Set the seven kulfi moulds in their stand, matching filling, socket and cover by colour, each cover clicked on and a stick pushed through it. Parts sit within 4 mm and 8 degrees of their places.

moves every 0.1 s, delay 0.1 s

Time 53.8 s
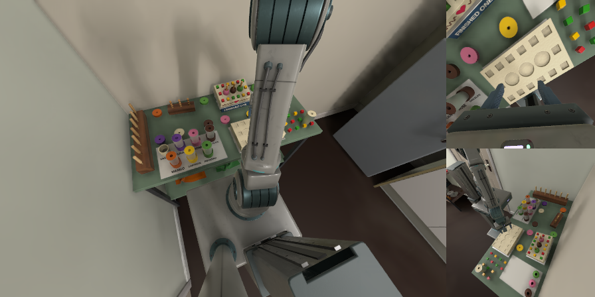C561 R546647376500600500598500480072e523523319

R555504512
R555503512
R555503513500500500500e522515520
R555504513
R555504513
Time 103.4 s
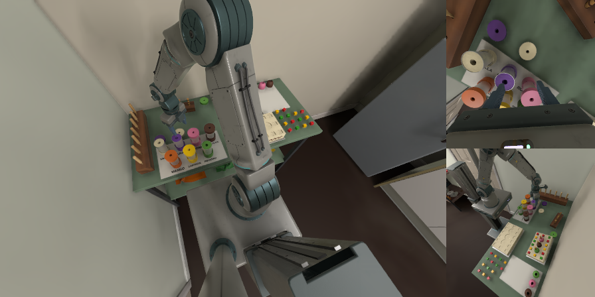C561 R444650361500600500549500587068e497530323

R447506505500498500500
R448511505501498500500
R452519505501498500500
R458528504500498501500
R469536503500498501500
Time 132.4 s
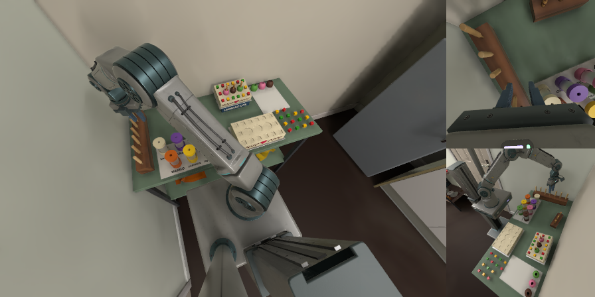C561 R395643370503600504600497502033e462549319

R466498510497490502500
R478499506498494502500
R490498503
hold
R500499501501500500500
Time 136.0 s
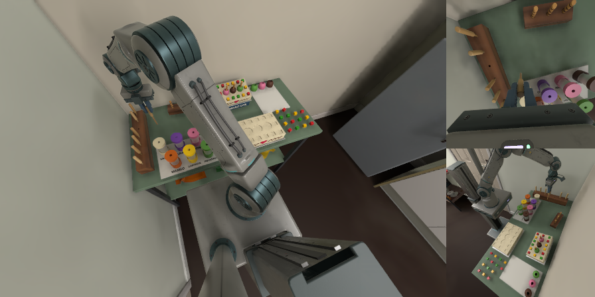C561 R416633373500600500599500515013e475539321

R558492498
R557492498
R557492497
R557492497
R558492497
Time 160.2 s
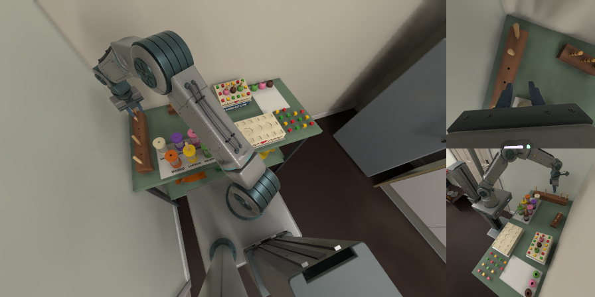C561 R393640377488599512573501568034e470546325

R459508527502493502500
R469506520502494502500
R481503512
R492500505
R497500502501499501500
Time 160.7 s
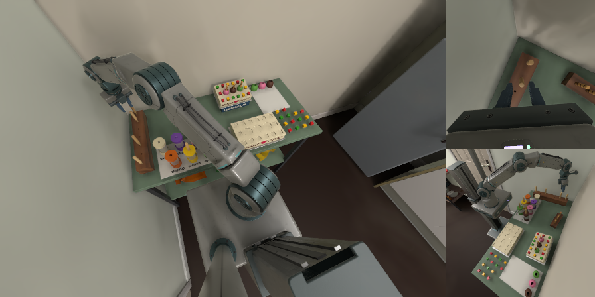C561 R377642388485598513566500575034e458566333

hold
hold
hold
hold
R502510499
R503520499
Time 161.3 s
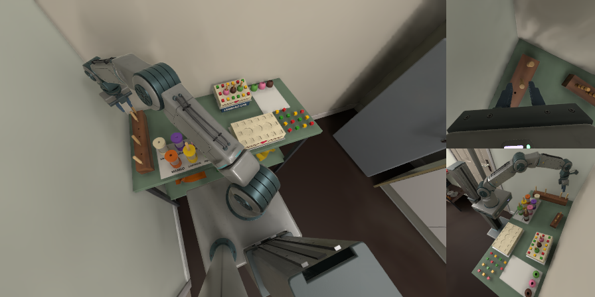C561 R377643388484598514565500576034e458566333

R503528499
R501527500
R500521500
R500514500
R500507499
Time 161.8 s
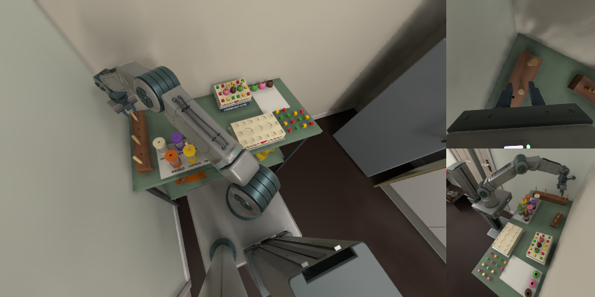C561 R377655388484598514565500576034e457570334

hold
R500500500
R500500500500501500474
hold
R500500500
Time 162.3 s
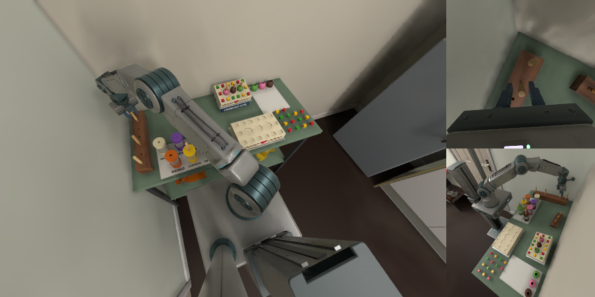C561 R377657388484598514566500575022e457570334

hold
hold
hold
R500489500
R500477500
R501464500
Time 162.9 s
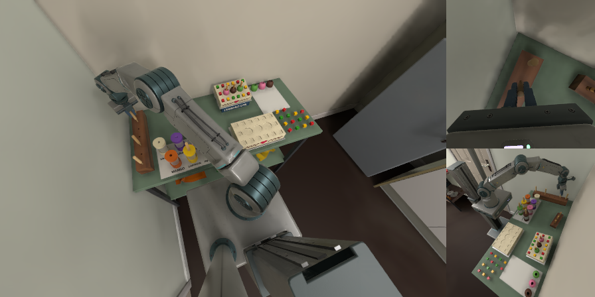C561 R377654388484598514566500575013e457570334

R503458499
R516460495500501500500
R531467490500502500500
R544476486500503500500
R551485484499503499500
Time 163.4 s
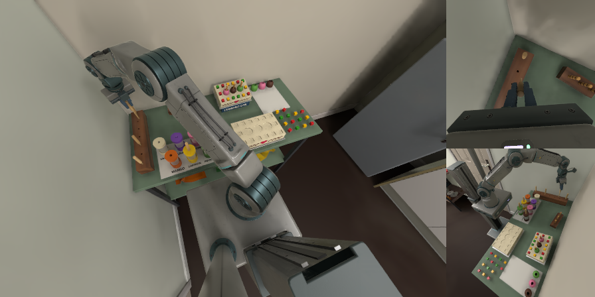C561 R386635385484598515567500574013e464556330

R554491483499503499500
R555493483499504500500
R555494482500504500500
R554495482500503499500
R554496482499503499500
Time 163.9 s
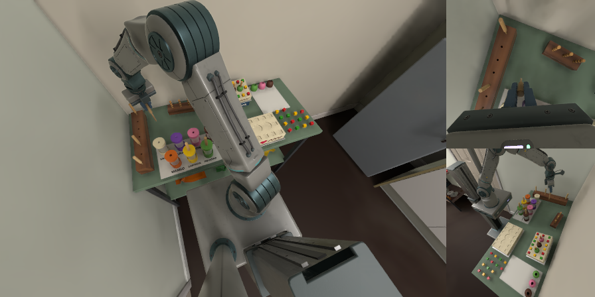C561 R414630376485598516572500569013e483534320

R555496482499503499500
R555496483500503500500
R554495482500503500500
R552496483499503499500
R548496485499503499500
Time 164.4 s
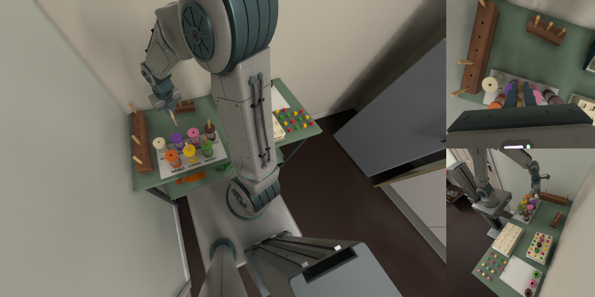C561 R443628366486598516576500565013e501521307

R535497489
R522498492500502500500
R510500496
R504500499
R501500501
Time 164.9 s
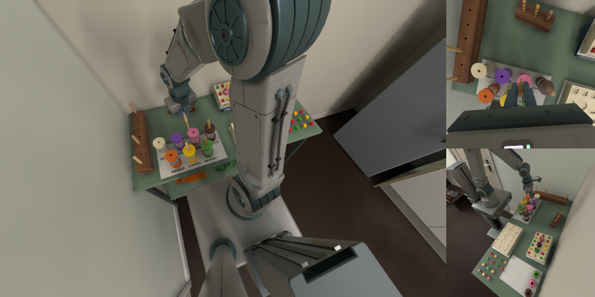C561 R457627362487598516578500563013e510517298

hold
hold
hold
R509505496499500499500
R516510493
R513512494
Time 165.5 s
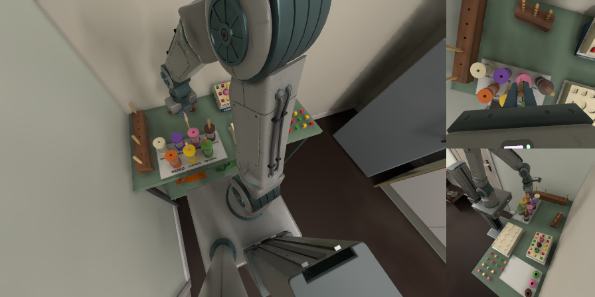C561 R458628361487598516578500563013e510517298

R505513497
R500518500
R500523500
R500527500
R500528500
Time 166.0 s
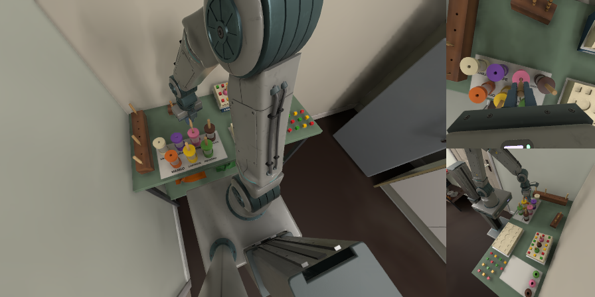C561 R461637360487598516578500563013e509518301

R500526500
R500522500
R500517500
R500512500
hold
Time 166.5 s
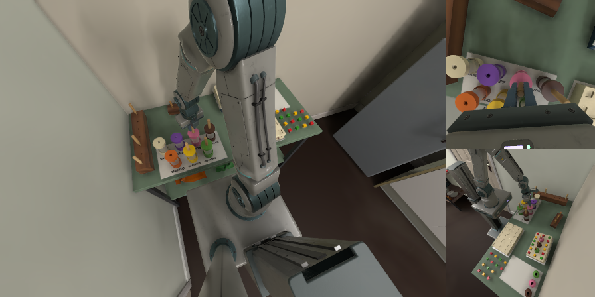C561 R461649360488598516578500563013e503522309

hold
R500504500
R501501499
R501500499
R501500499499500500517
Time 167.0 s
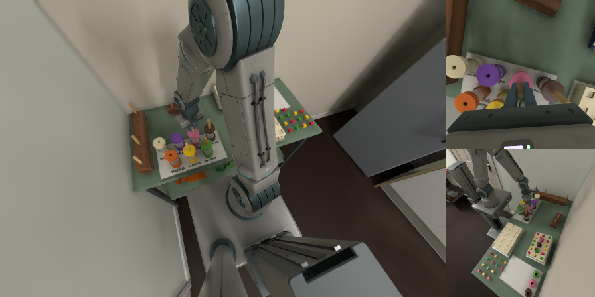C561 R461649360487598516578500563013e504522309

hold
hold
hold
R500498500
R500489500
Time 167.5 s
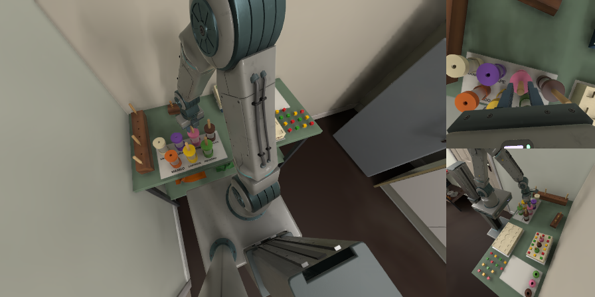C561 R462649360487598515578501563030e504522310

R499478500500500500504
R497463499500502499500
R493453496499504499500
R480458488497505499500
R467472480496506498500
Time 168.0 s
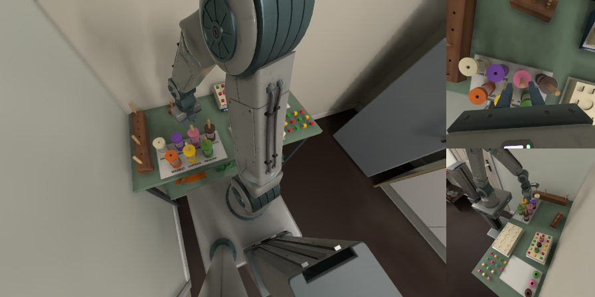C561 R460634359489598515580500561034e509518300

R457489475496507497500
R453501472497507498500
R453510472497507498500
R454514473497507498500
R454516473496506499500
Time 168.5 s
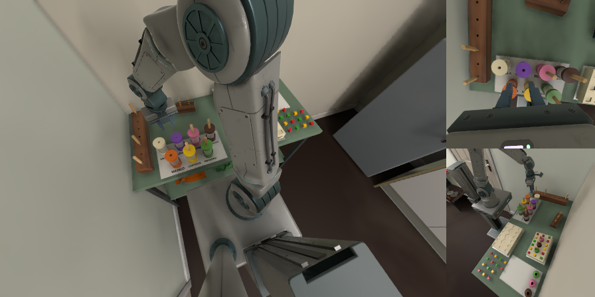C561 R439629346494599509586500550034e501519300

R454517472497506499500
R455517472497507498500
R455517473496507498500
R456516475496507499500
R460515476497506499500
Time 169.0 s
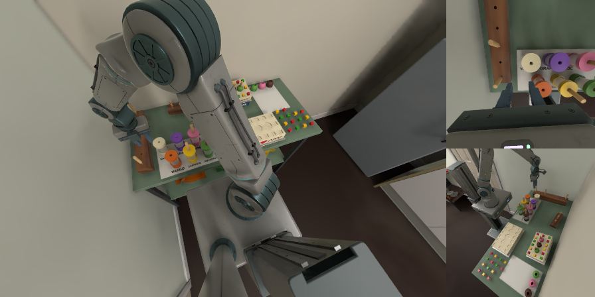C561 R414637332499600503592500539034e483528305

R470511482498504499500
R481507489499503500500
R492502495
hold
hold
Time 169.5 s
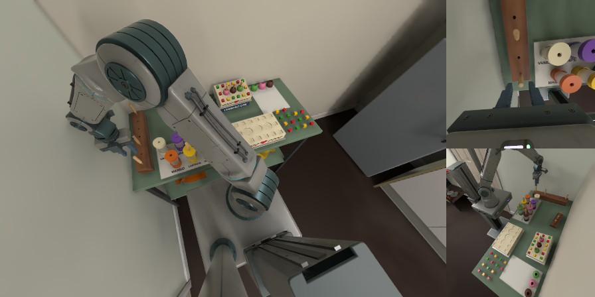C561 R401643323500600500595500532034e471534305

hold
hold
R502510496
R503520493
R502528494
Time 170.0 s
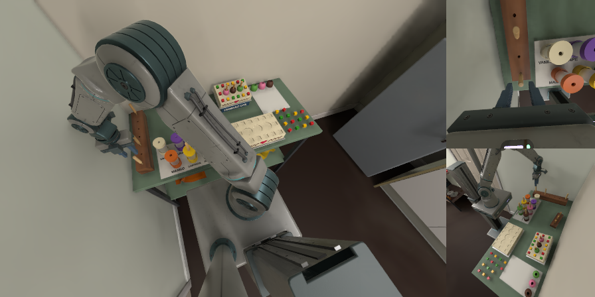C561 R401645322500600500595500532034e471535305

R500529498
R500523500
R500514500
R501506500
hold
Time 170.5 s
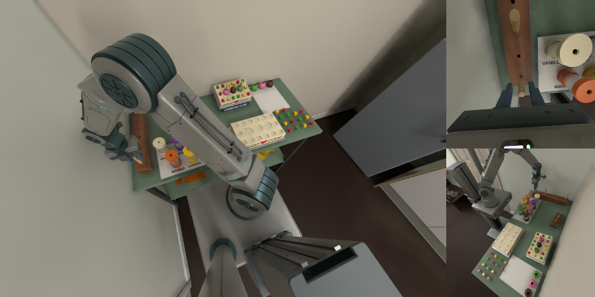C561 R401657321500600500595500532034e465539306

R500501501
R500500500500500500474
R500500500
hold
hold
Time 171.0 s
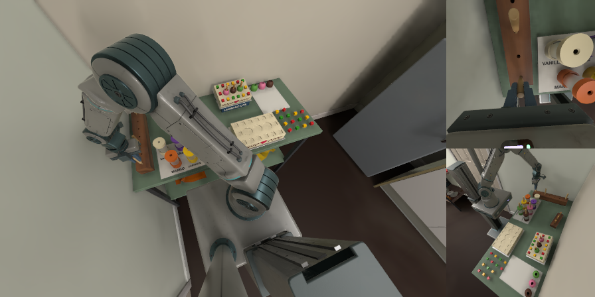C561 R401657321500600500595500532013e465539306

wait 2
R500491500
R500481500
R500470500e515488499
R501463501
R508463503
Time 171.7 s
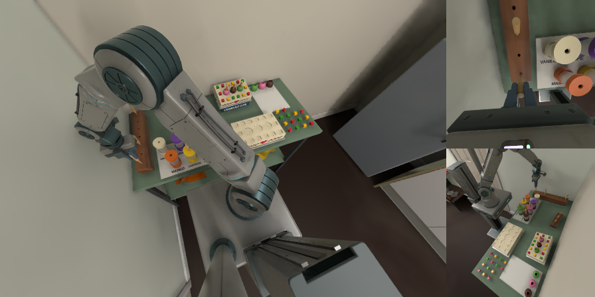C561 R401648321500600500595500532013e469536306

R517467504
R530472507
R539475510
R545479511
R546482511
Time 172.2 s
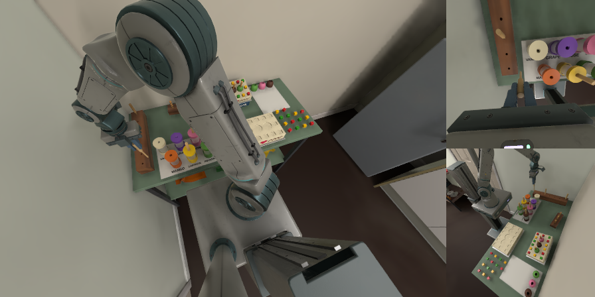C561 R415632325499600500595500532013e483526302

R544485511
R539489511
R528496507
R517502504
R507503502
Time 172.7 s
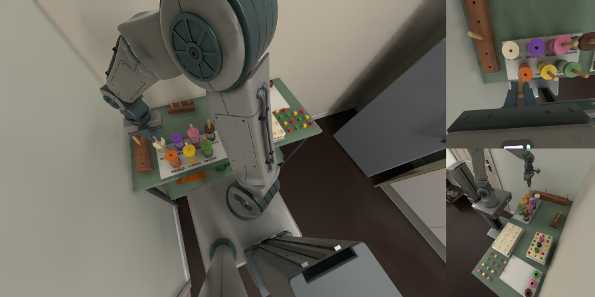C561 R434627330500600500595500532013e499519297

hold
R500500500
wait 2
R503502497
R506504493
R509507491499500500500
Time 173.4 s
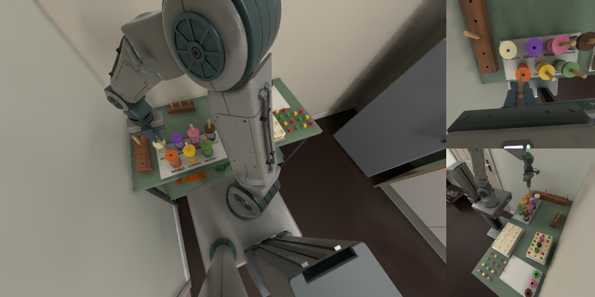C561 R436628329500600500595500532013e500519296

R508509491
R505512494
R502513497
R501518499
R500523500
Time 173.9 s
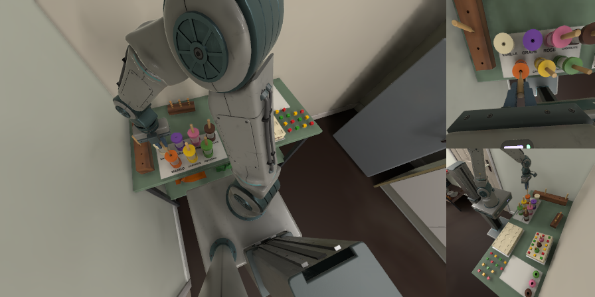C561 R439633326500600499595500532013e500519296

R500527500
R500528500
R500526500
R500523500
R501518500
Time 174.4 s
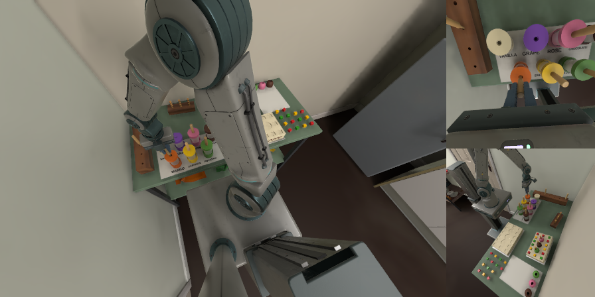C561 R439646326500600500595500532013e493522302

R501512499
R500508499
R500508499
hold
hold
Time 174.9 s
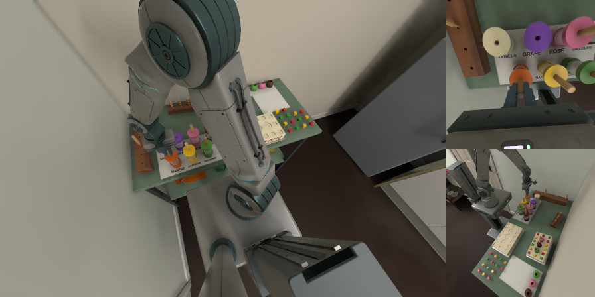C561 R438649326500600500595500532013e490524303

R500505499
R500502499
R500501499
R500500499500500500517
hold
hold
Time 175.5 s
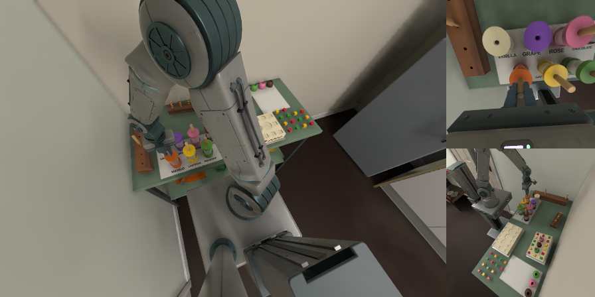C561 R439649326500600500595500532013e491523303

hold
R500498500
R500490500
R500480501500499500504
R497469504501498501500
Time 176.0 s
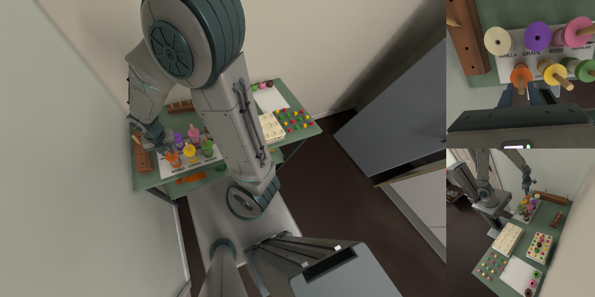C561 R439646326500600500595500532034e492523302

R492465510502497501500
R481474522503495502500
R470487534503493502500
R463497541504492503500
R462501542505492503500
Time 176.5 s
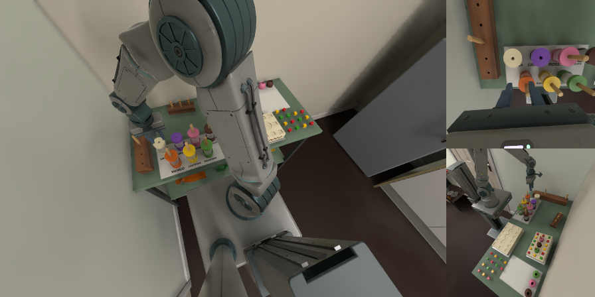C561 R429634337497600504591501541034e495522301

R463504541505492503500
R463506542505492504500
R462507542505492504500
R463507541505492504500
R462507541505492503500
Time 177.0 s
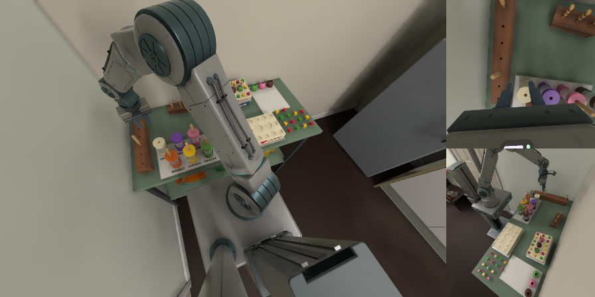C561 R409636359490599511584502554034e482531314

R462507541505492504500
R462507541505491504500
R462507541505491504500
R462507541505492504500
R463507540505492504500
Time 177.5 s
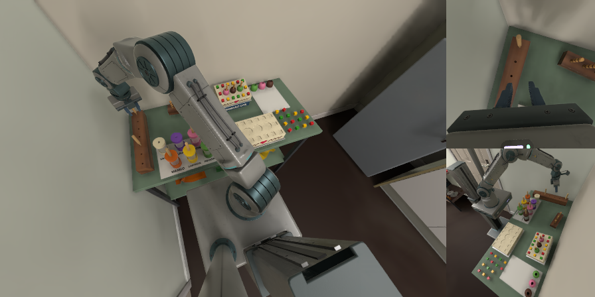C561 R389640381482597517575502566034e470547327

R464507539505492503500
R467506535505493503500
R475505526504495503500
R484502516502497502500
R492500507501498501500
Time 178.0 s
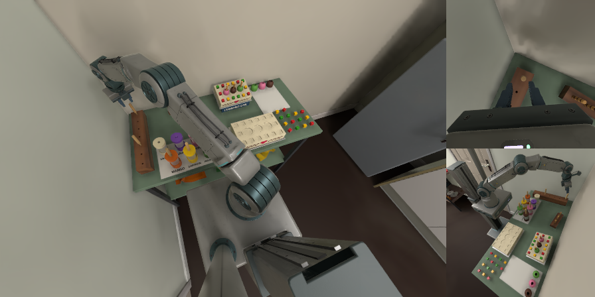C561 R374643398475594522566500575034e460568337

R497500502501499501500
R500500500
hold
hold
hold
hold
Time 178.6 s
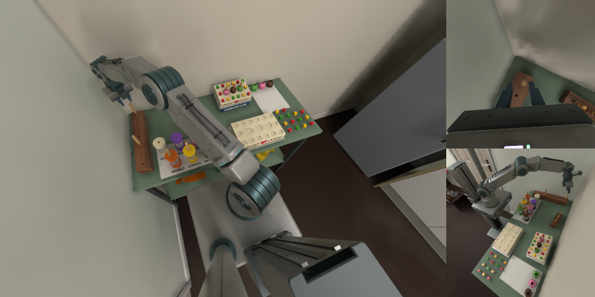C561 R372643399474594522565500576034e459571337

R498508505
R497518510
R497527508
R499528503
R500522500
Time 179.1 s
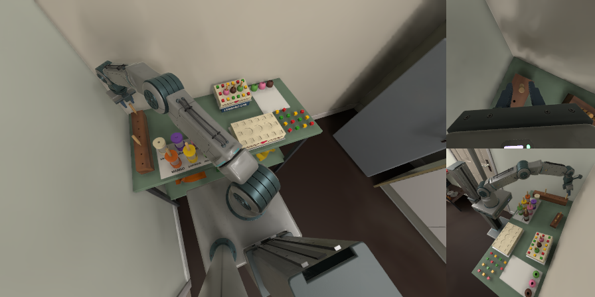C561 R371651402474594522565500576034e457577339

R501514500
R501507500
R500503500
hold
hold
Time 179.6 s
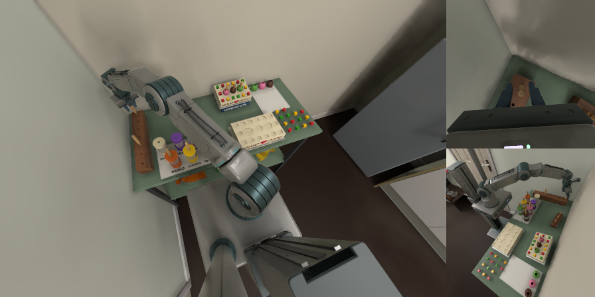C561 R371657402474594522566500576034e456580340

R501499500500500500474
hold
hold
hold
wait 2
R500490500
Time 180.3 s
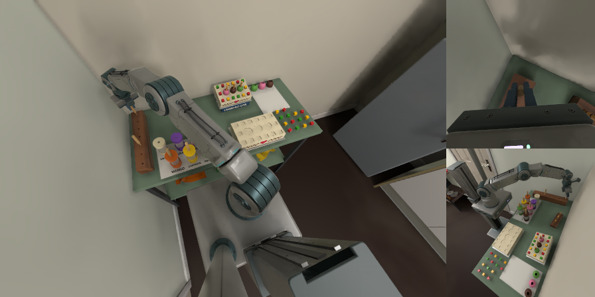C561 R371657402474594522566500576013e457580340

R500478500
R500465500
R502460498
R512461492500503500500
R524467484500505500500
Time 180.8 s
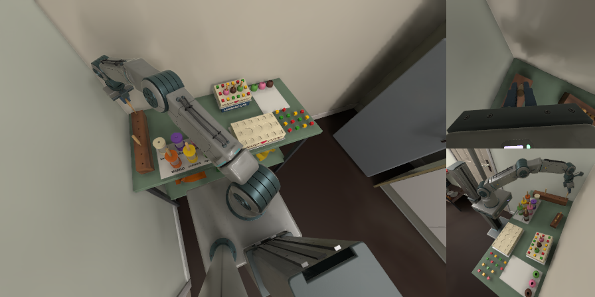C561 R372642401474594522566500575013e458574338

R535475476500506500500
R542483470499506500500
R545489468499507499500e533450478
R546492468500507499500
R546495468500507499500
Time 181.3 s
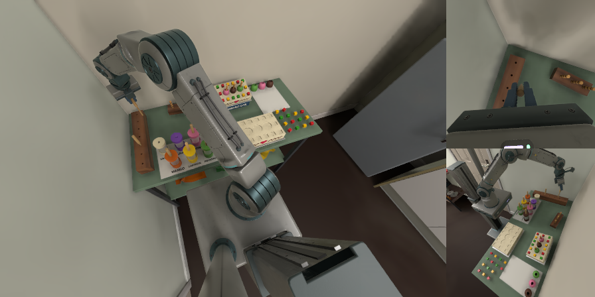C561 R392631388477594525574500567013e472546329

R546496467499507499500
R546496468499506500500
R545496468499506500500
R546496468500507499500
R545496468500507499500
